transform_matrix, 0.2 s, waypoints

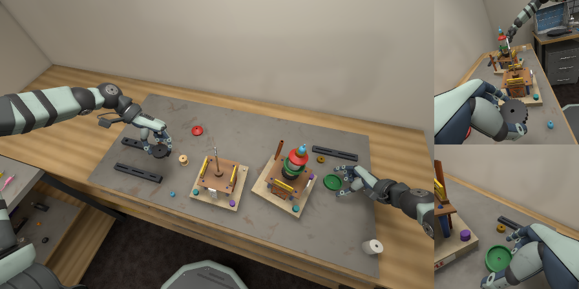R 573 -325 50, -5 54 -84, 100 9 0, 50, tips 12 -4 104, 13 82 105, 5 37 63, -8 34 55. L 461 216 168, -48 -26 -84, -48 88 0, 30, tips 13 -9 104, 12 -66 105, 6 -37 55, -8 -36 48. Base. Camera 219 -87 675, 50 23 -83, 32 -94 -7
right matrix: -0.076 0.996 -0.054 0.573 0.834 0.094 0.544 -0.325 0.547 -0.004 -0.837 0.050; gripper: 0.050; thumb: 0.012 -0.004 0.104; index: 0.013 0.082 0.105; middle: 0.005 0.037 0.063; ring: -0.008 0.034 0.055
left matrix: -0.737 -0.476 -0.480 0.461 -0.399 0.880 -0.259 0.216 0.545 0.001 -0.838 0.168; gripper: 0.030; thumb: 0.013 -0.009 0.104; index: 0.012 -0.066 0.105; middle: 0.006 -0.037 0.055; ring: -0.008 -0.036 0.048
base: 0.000 0.000 0.000

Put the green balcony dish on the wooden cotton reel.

right matrix: -0.076 0.996 -0.051 0.580 0.834 0.092 0.544 -0.323 0.546 -0.001 -0.838 0.035; index: 0.013 0.082 0.106
left matrix: -0.737 -0.476 -0.480 0.461 -0.398 0.880 -0.260 0.216 0.546 0.000 -0.838 0.168; gripper: 0.015; thumb: 0.013 -0.017 0.103; index: 0.013 -0.058 0.104
